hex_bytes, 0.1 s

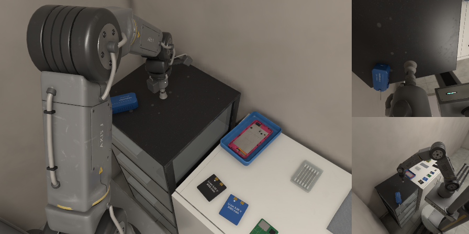R -79 642 583, 0 100 0, 68 0 -74, 40. Base. Camera 1611, -5 79 61, 100 6 0

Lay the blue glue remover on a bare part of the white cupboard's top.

7646FE80280080575B000800800800
